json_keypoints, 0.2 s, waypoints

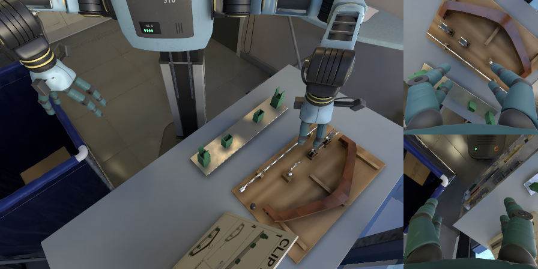R 435 -183 274, 0 0 -100, 0 100 0, 112, tips 19 -66 131, 19 66 131, -19 66 131, -19 -66 131. L 422 442 198, -6 20 -98, 98 -20 -10, 69, tips 19 43 131, 19 -43 131, -19 -43 131, -19 42 131. Base. Camera 783 193 682, -56 -8 -83, -8 100 -4
{"right": {"points": [435.3, -182.6, 394.1, 435.1, -248.4, 274.1, 435.1, -116.7, 274.1], "thumb": [18.6, -65.8, 131.2], "index": [18.6, 65.7, 131.2], "middle": [-18.6, 65.7, 131.2], "ring": [-18.6, -65.7, 131.2]}, "left": {"points": [429.5, 417.6, 315.1, 465.8, 433.1, 193.3, 379.1, 450.7, 202.2], "thumb": [18.6, 42.6, 131.1], "index": [18.6, -42.5, 131.3], "middle": [-18.6, -42.5, 131.3], "ring": [-18.6, 42.3, 131.0]}, "base": [0.0, 0.0, 0.000]}

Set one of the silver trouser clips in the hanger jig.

{"right": {"points": [435.1, -182.4, 394.1, 435.1, -248.2, 274.1, 435.1, -116.5, 274.1]}, "left": {"points": [415.1, 452.0, 295.2, 448.0, 483.2, 175.4, 358.8, 475.7, 182.6], "thumb": [18.6, 43.3, 131.2], "index": [18.6, -43.5, 131.4], "middle": [-18.6, -43.5, 131.4], "ring": [-18.6, 43.4, 131.3]}, "base": [0.1, 0.1, -0.001]}
